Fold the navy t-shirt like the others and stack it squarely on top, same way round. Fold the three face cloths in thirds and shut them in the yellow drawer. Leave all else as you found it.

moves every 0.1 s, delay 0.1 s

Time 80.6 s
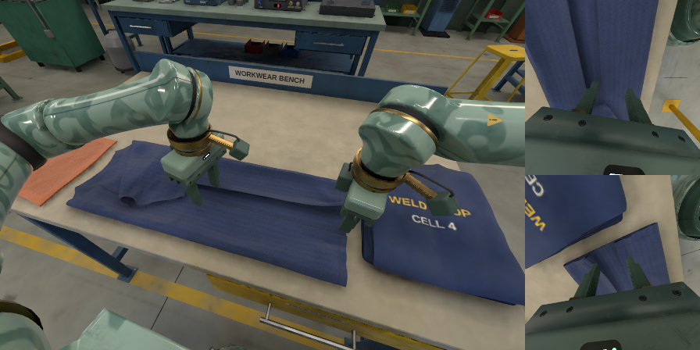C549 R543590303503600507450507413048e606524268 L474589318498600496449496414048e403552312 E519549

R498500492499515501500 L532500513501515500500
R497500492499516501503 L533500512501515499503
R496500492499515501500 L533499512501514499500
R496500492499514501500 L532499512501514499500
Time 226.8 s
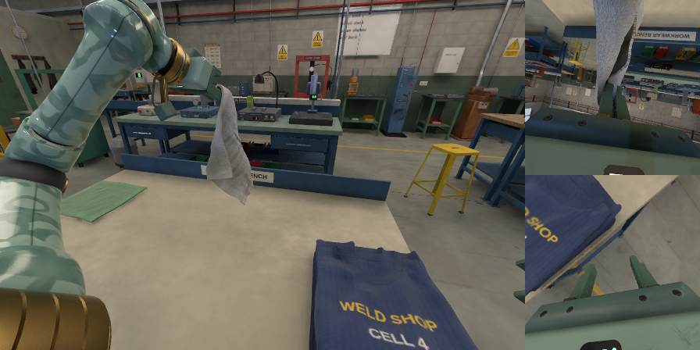C526 R618584312485587547567475569060e612544214 L479513377547550572416500555003e406538326 E545526

R479491483506500516500
R478490483506500517495
R477490484507499517500
R478490483507499517500
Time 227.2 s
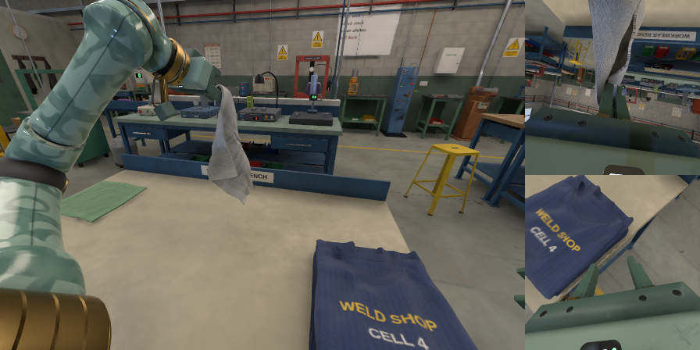C526 R608580306466576555573484567052e617549203 L479513377547550572416500555003e406538326 E545526

R479490483507500517500
R478490483507500516495
R478489484506499516500e503511477
R479489484506499517500
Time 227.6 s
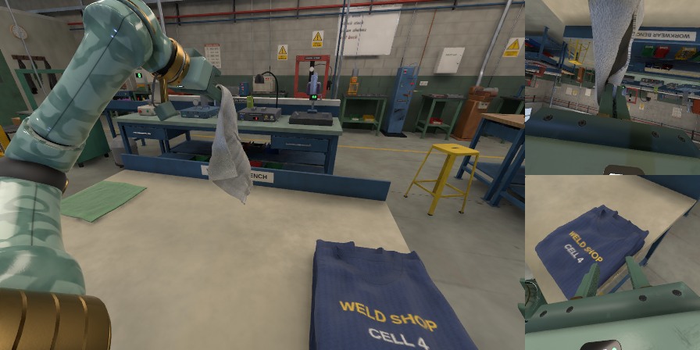C526 R599576299450560562575495566047e619554193 L479513377547550572416500555003e406538326 E545526

R480489483507500517500
R480489483507500516495
R480489483507499516500
R480489483507499517500
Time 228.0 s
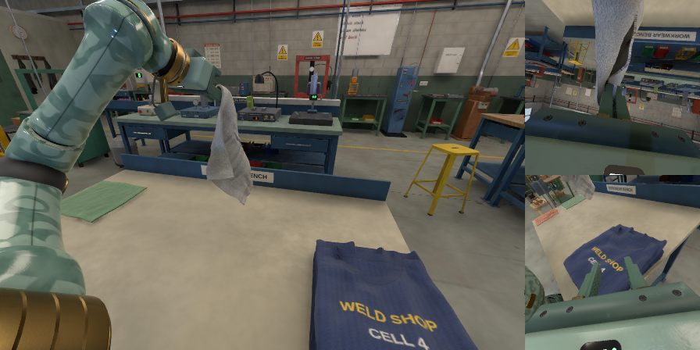C526 R590571292438540567575506566042e618562183 L479513377547550572416500555003e406538326 E545526

R480489484506499516500
R481489484506499515500e493522484
R489493490504500509500e494517490
R496498496502500503497e497507497
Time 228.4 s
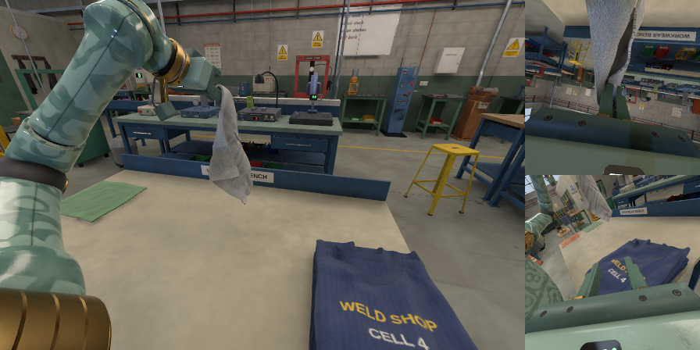C526 R583567286431520569572516567042e617568177 L479513377547550572416500555003e406538326 E545526

R499500500500500501497
hold
hold
R500499499500500500497
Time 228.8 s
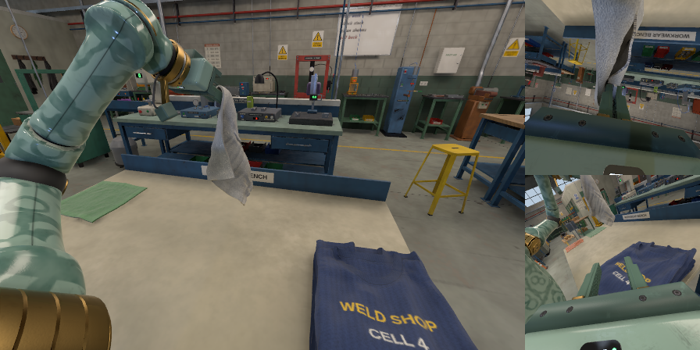C526 R582567286431517570572517567042e616570176 L480513377547550573416500555003e406539326 E545526

R500499499500500500497
hold
hold
hold
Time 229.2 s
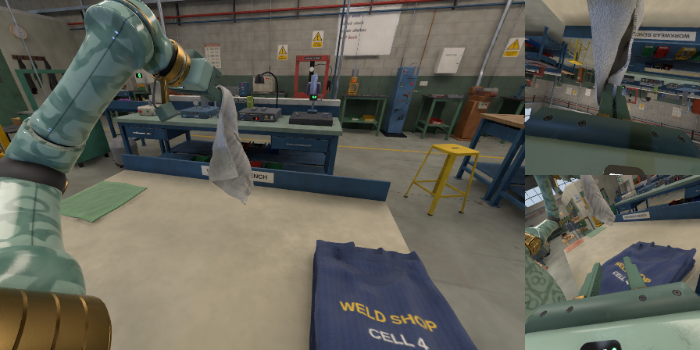C526 R582567286431517570572518567039e616570176 L480513377547550573416500555003e406539326 E545526

L500500499
L502500499 B500501501
L504499499 B499502502
R499500500 L507499499500501500500 B498502504
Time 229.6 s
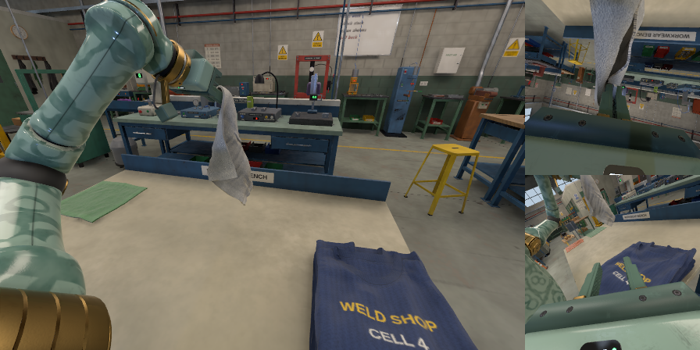C526 R582567286431517570572518567039e616570176 L480513377547550573416500555003e406538326 E545526

L509499499 B498503505
L513499498500501500500 B497504507
L516500499500502500500 B497505509
L517500498 B496506510
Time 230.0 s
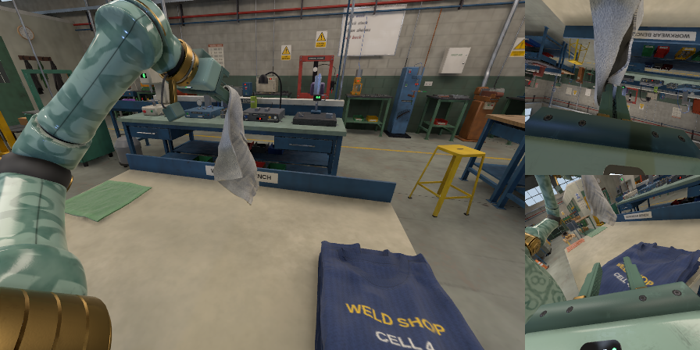C526 R582567286431517570572518567039e616570177 L485513376549550571418500557003e408536328 E545526

L520500498501502500500 B495507511
L524500497501503500500 B495508513
L525499496500503499500e511489505 B495508515
L527500496500503499500 B494509516
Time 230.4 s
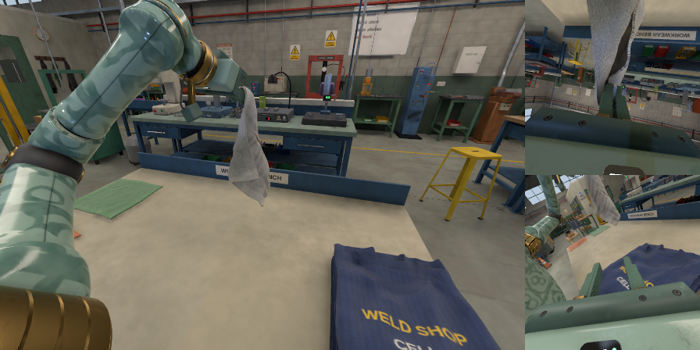C526 R582567286431517570572517567039e616570177 L495513375551550570420499560003e412533330 E545526

L529498495500503500500 B493509516
L531499494500503500500 B493510517
L534499493500503500500 B493511519
L535500493500504500500 B492512520
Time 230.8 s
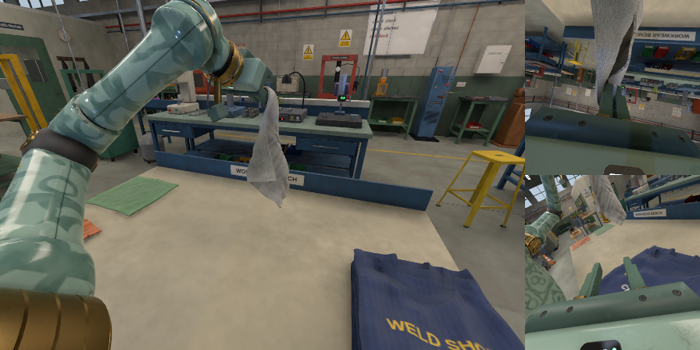C526 R582567286431517570572517567039e616570176 L507513374554550567422500563003e419529333 E545526

L536500493500504499500 B492512521
L538499490501504499500 B491512522
L539499490501504500500e525486505 B491512522
L540499489500504500500 B491513523
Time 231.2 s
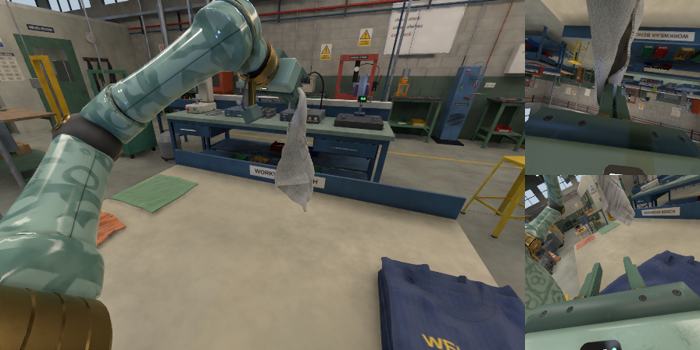C526 R582567286431517570572518567039e616570177 L525513370559550564427500568003e431522337 E545526

L540499488500505499500 B491514523
L540500488500505499500 B491514523
L541499487501505500500 B490514524
L541499485501504500500 B490514524
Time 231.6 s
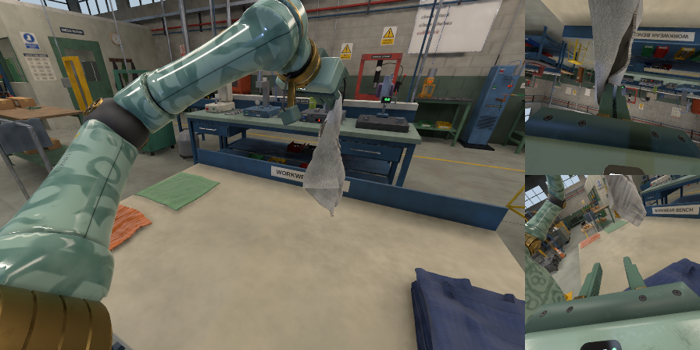C526 R582567286431517570572518567039e616570176 L541513365563550560431500573003e443518338 E545526

L541498484501504499500 B490514524
L541499484500505499500 B491514525
L541499484500505500500 B491514525
L540499483500505500500e533492494 B490514524
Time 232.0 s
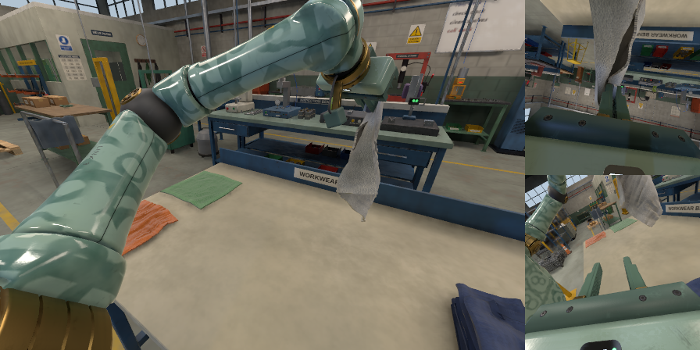C526 R582567286431517570572517567039e616570177 L562513358567550554437500578003e460515338 E545526

L540499481501505499500e533494493 B490514524
L536498481501504499500e531495492 B491513523
L537499482500504500500 B491513523
L536499482500504500500 B491513522
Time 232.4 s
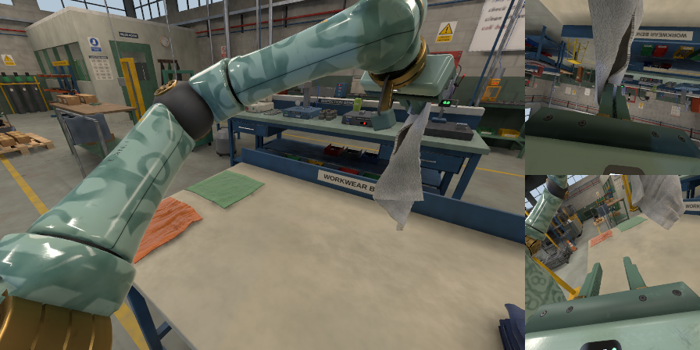C526 R582567286431517570572518567039e615570177 L579513350571550550443500582003e474512334 E545526

L533499482501504499500 B492512521
L532499482501504499500 B492512521
L532499482500504499500 B492511520
L529499482500503499500 B492511519
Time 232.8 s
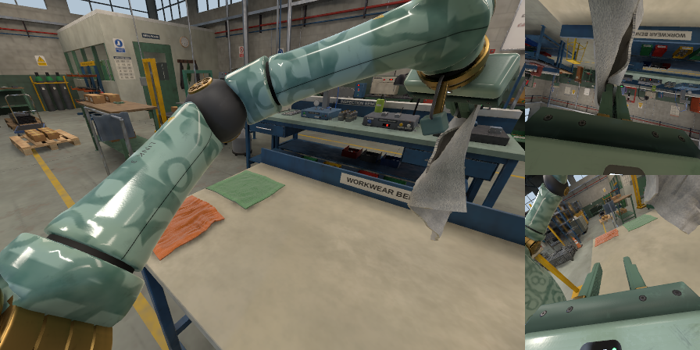C526 R582567286431517570572518567039e615570177 L594513343574550545448500586003e487512329 E545526

L527499482500503500500 B493510518
L525499484501503500500 B494510517
L523499485501503500500 B494509516
L520498486500503499500 B494508514
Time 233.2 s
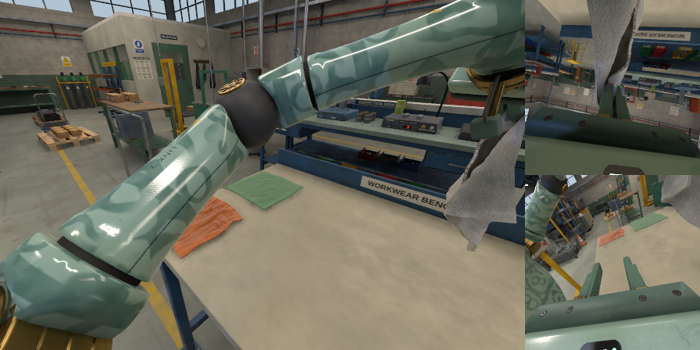C526 R582567286431517570572517567039e616570176 L605513336576550542452499588003e497512324 E545526

L519498486500502499500e515498486 B495507513
L517499488500502500500 B496507511
L515499489500502500500 B496506510
L511499491 B496505508
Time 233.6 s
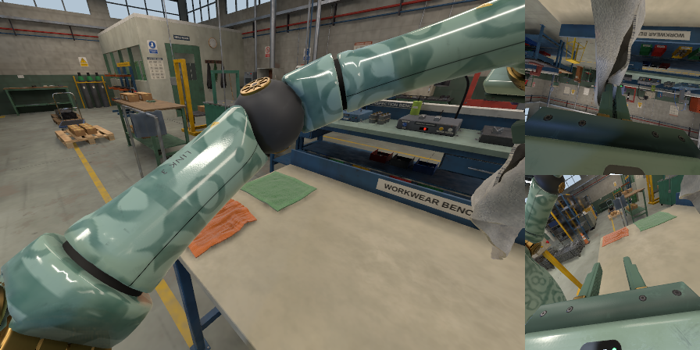C526 R582567285431517570572518567039e616570176 L614513330578550538456500590003e505512317 E545526

L509498492501501499500 B497504507
L508499493 B498503506
L506500496 B499502504
L503499498500500500500 B499502502
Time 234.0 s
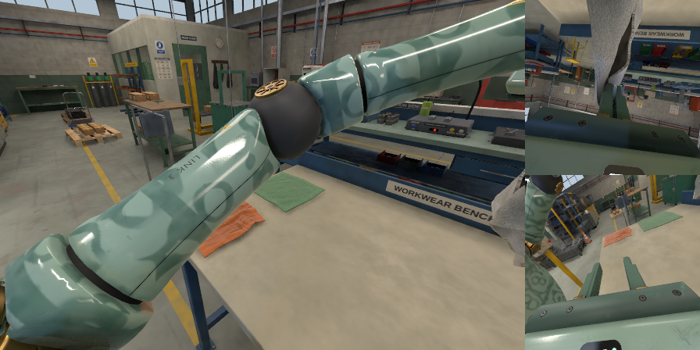C526 R582567285431517570572517567039e616570176 L619513327578550537457500590003e509512314 E545526

hold
L499499499
hold
hold
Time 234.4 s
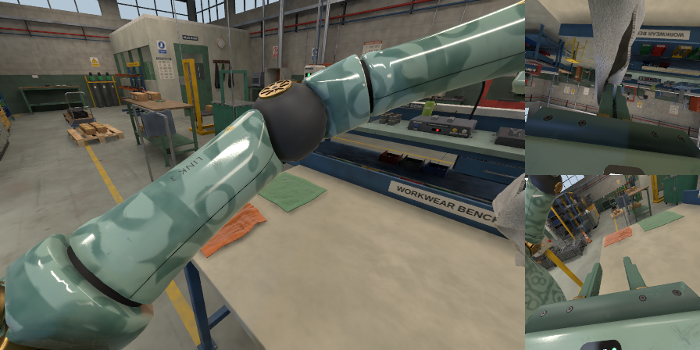C526 R582567285431517570572517567039e616570176 L619513327579550537458500591003e509512313 E545526

hold
hold
hold
E495501
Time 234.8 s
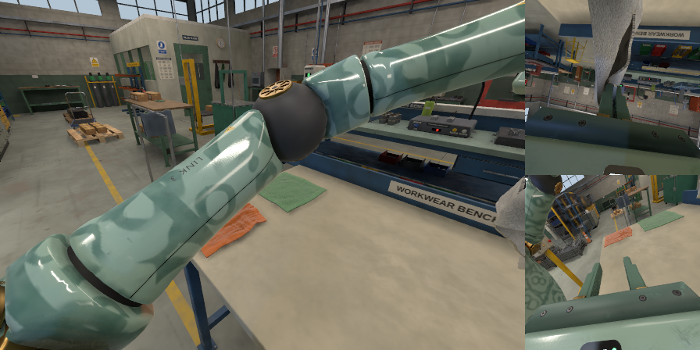C526 R582567285431517570572518567039e616570176 L619513327579550537458500591003e509512313 E545526

E475506
E443512
E409520
E385525
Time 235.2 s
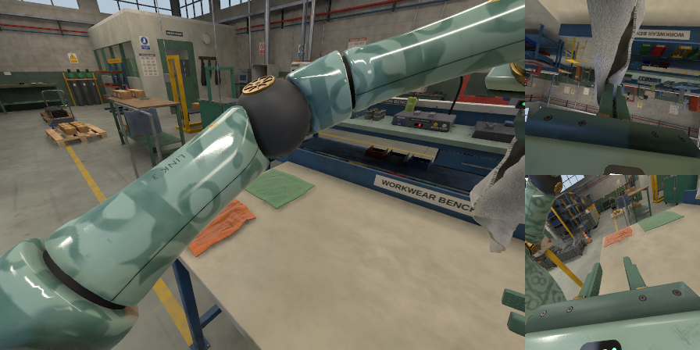C527 R576566293424517563565518574039e620569187 L609512337575550544449500586003e501512314 E539527

E376527
E385525
E410519
E446512
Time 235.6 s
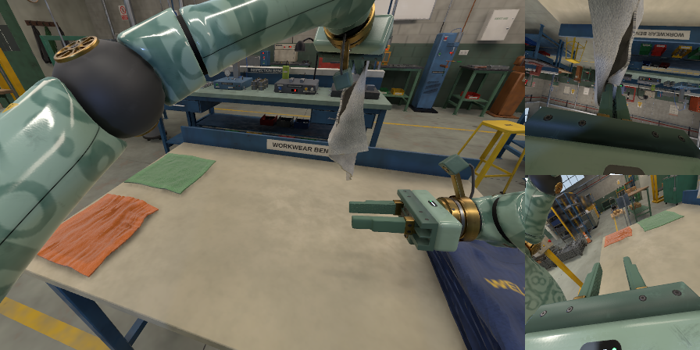C534 R530563323402517514517518597039e623566256 L534510378540550577411500547003e455509301 E508534

hold
hold
hold
hold
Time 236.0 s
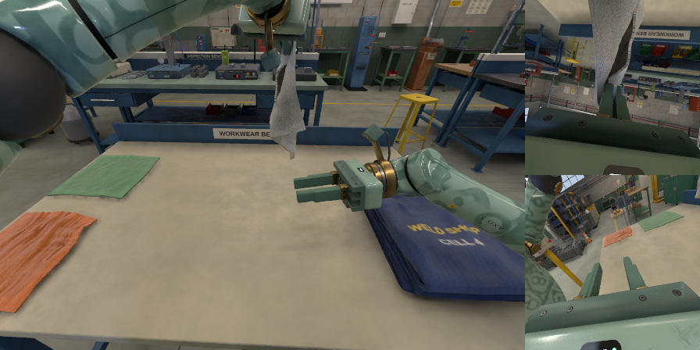C536 R517563326402517501504518598039e618566272 L514509382530550582406500534003e445508295 E500536

hold
hold
hold
hold
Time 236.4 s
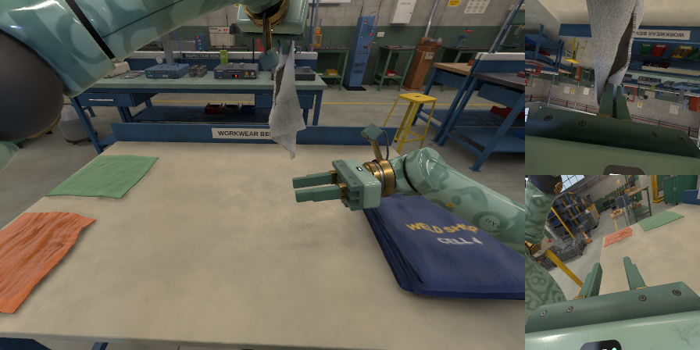C536 R517563326402517501504518598039e618566273 L514509382530550582406500534003e445508295 E500536

hold
hold
hold
R501496499504501502500e500507496 L490500495
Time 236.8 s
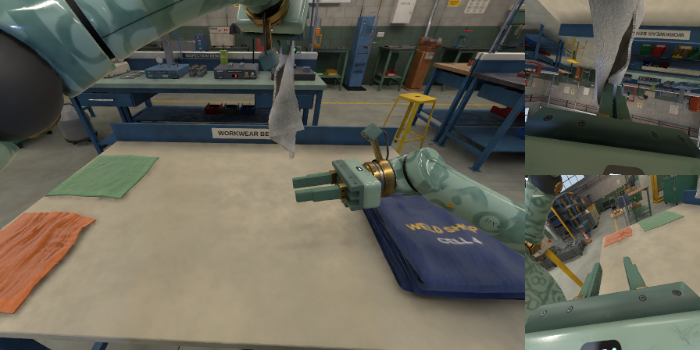C536 R517563326402517501504518598039e618566273 L514509382530550582406500534003e445508295 E500536

R501493499507503505500e500514493 L480501490
R501492498508503506500e500514492 L475502487
R501492498508503506500 L477502487
R502491499508503506500 L478501488
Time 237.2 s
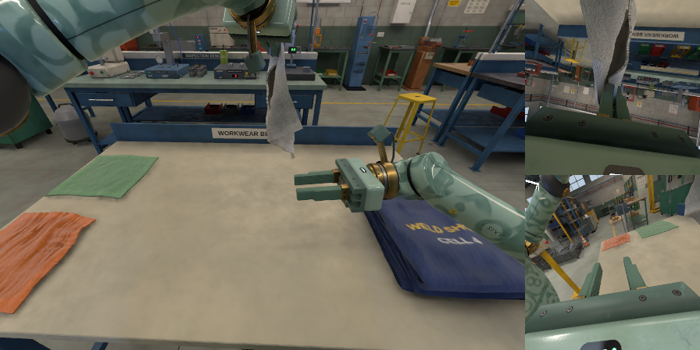C536 R518560326401511505506508599039e618571269 L506510378530549582406499534003e433508294 E500536

R502492499508503506500e499513493 L478502487
R501493499505502505500e497514494 L483502483
R500495499502501504500e496512496 L489501478
R500495499501501503500e497508497 L492501475
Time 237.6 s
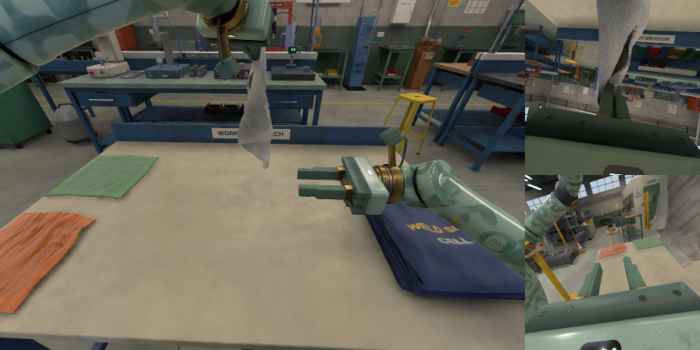C536 R518557326401502510510500600039e617576267 L498510371530549582406499534003e422508292 E500536

R500496499500501503500e499505498 L493502474
R500496499500501503500 L492502474
R500496499500501503500 L492501475499500500500
R500495499500501504500 L493501475
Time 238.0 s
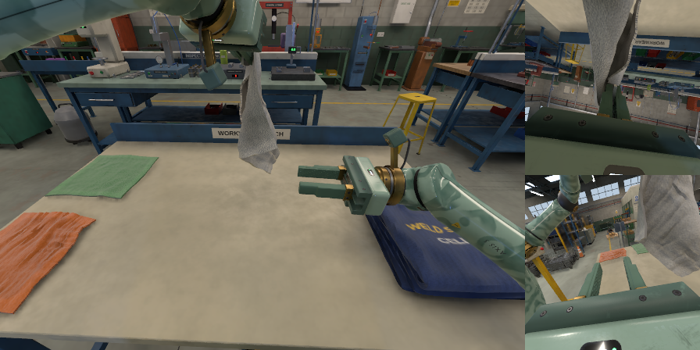C536 R518556326401498511511500599039e617578266 L495511360529549582406499534003e414506288 E500536

R500496499501501504500e495510497 L493501475
R500496499501501503500e494511497 L492501475
R500496499500501503500e494509498 L493502475
R499497499500500503500 L495501480
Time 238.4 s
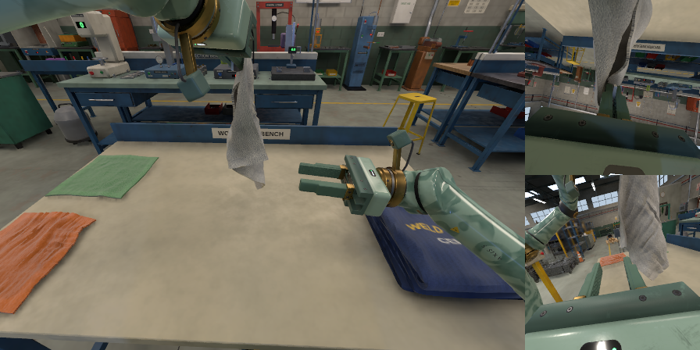C536 R518554326401492513513500599039e615582265 L491512349530549582406499534003e408505284 E500536

R500498499 L498500486
R500498500501500501500 L499501488
R500499499501500502500 L499500488
R500499499500500502500 L498499488
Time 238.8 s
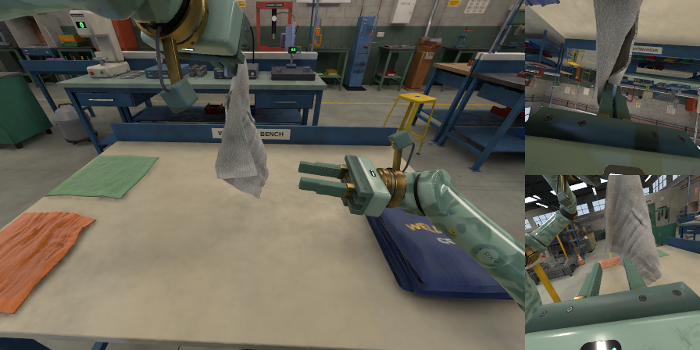C536 R518553326401490513513499599039e614584265 L490513343530550582406499534003e405503282 E500536

L499500489
R500499500 L499500493
hold
hold
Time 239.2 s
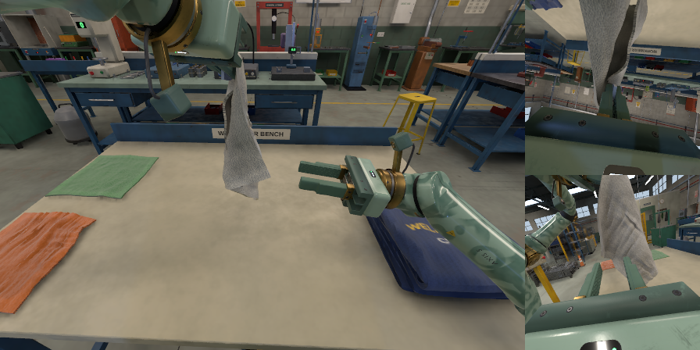C536 R518553326402488513513500599039e614584265 L490513339529550582406499534003e405503281 E500536

hold
hold
hold
hold
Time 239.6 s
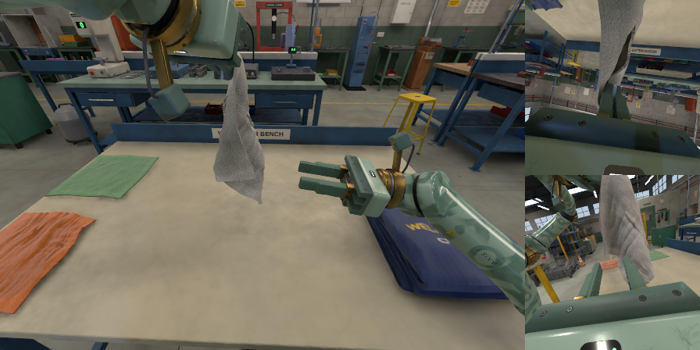C536 R518553326402488513513500599039e614584265 L490513339529550582406499534003e405503281 E500536

hold
hold
hold
hold
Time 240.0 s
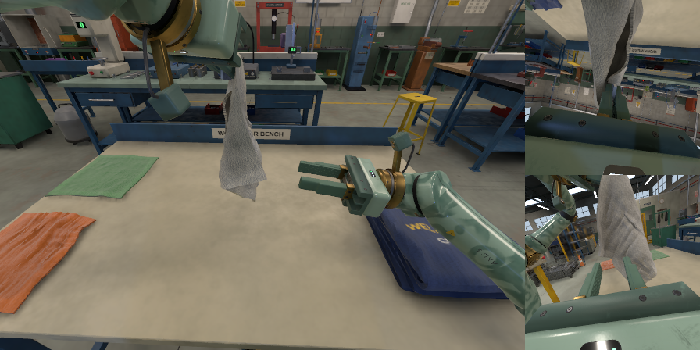C536 R518553326402488513513500599039e614584265 L490513339529550582406499534003e405503281 E500536

hold
hold
hold
hold
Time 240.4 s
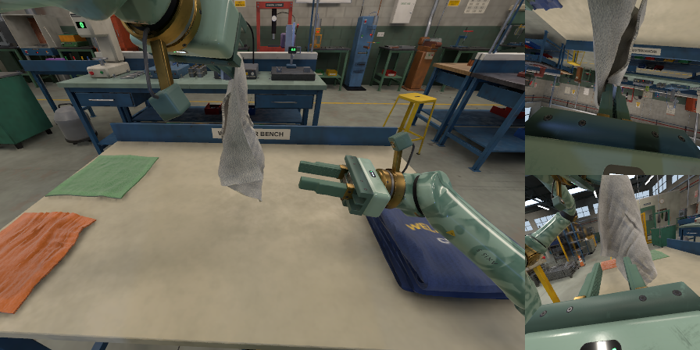C536 R518553326402488513513500599039e614584265 L490513339530550582406499534003e405503281 E500536

hold
hold
hold
hold
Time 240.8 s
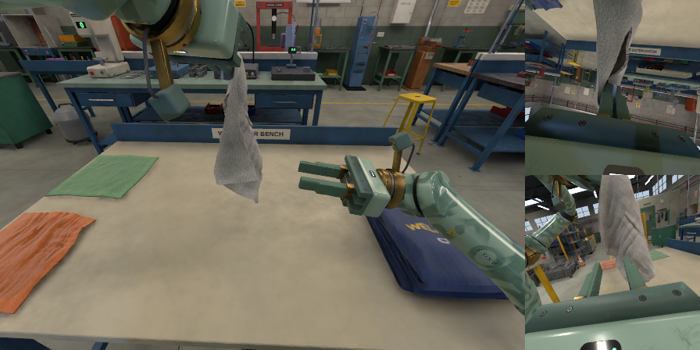C536 R518553326402488513513500599039e614584265 L490513339530550582406499534003e405503281 E500536

hold
hold
hold
hold
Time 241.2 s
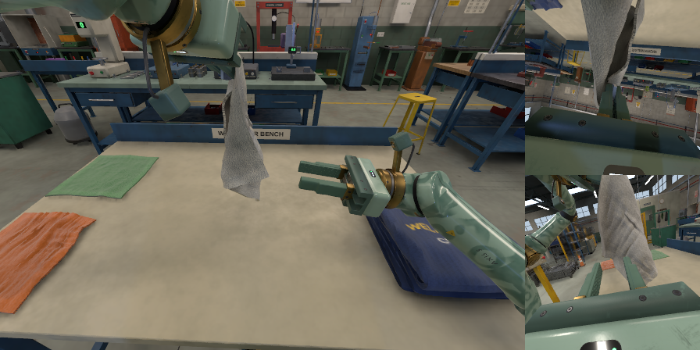C536 R518553326402488513513500599039e614584265 L490513339530550582406499534003e405503281 E500536

hold
hold
hold
hold
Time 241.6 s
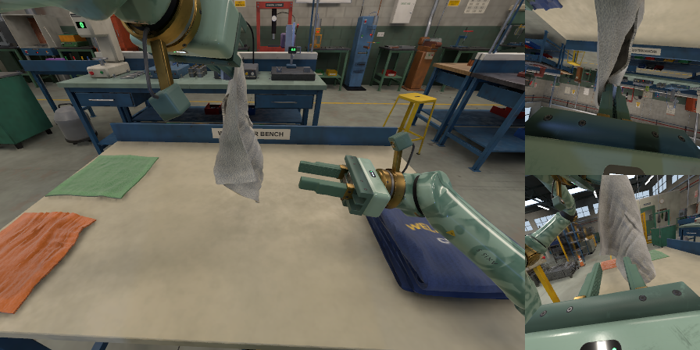C536 R518553326402488513513500599039e614584265 L490513339530550582406499534003e405503281 E500536

hold
hold
hold
hold
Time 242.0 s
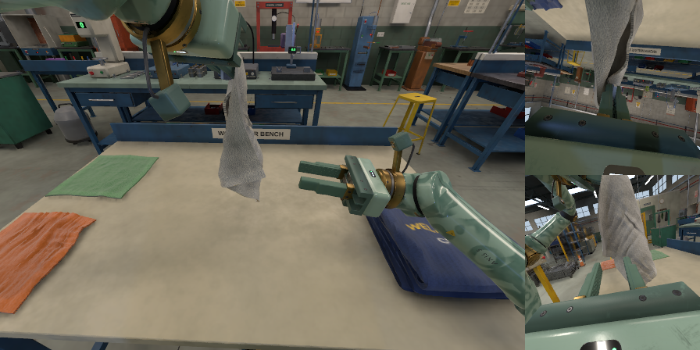C536 R518553326402488513513500599039e614584265 L490513339529550582406499534003e405503281 E500536

hold
hold
hold
hold
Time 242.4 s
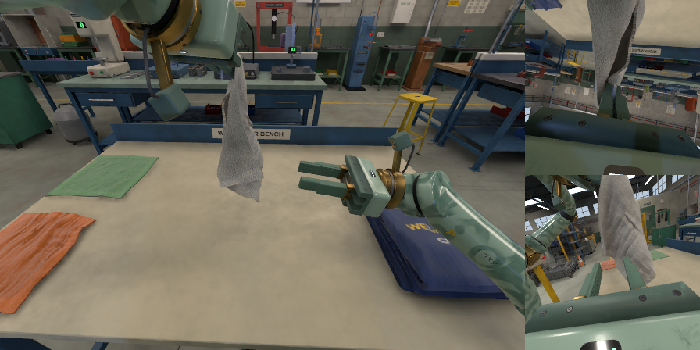C536 R518553326402488513513500599039e614584265 L490513339530550582406499534003e405503281 E500536

hold
hold
hold
hold
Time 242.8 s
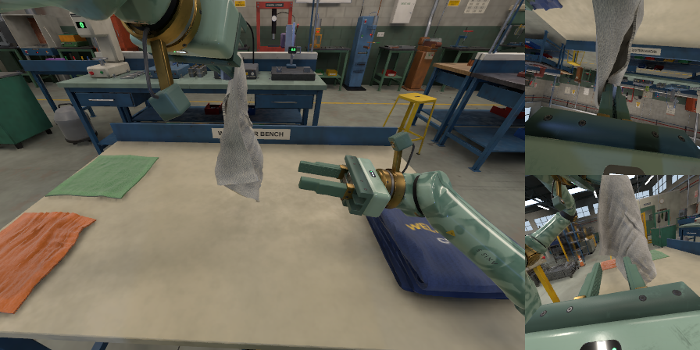C536 R518553326402488513513500599039e614584265 L490513339529550582406499534003e405503281 E500536

hold
hold
hold
hold
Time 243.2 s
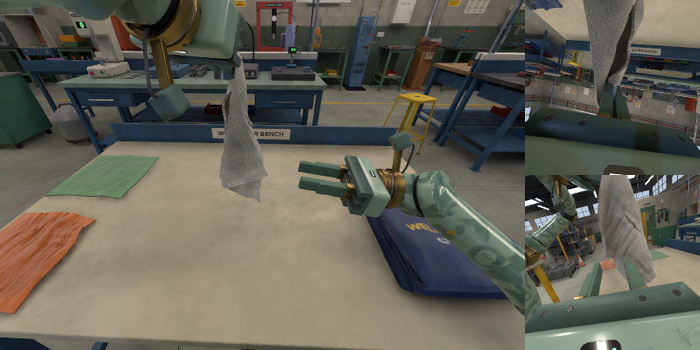C536 R518553326402488513513500599039e614584265 L490513339529550582406499534003e405503281 E500536

hold
hold
hold
hold
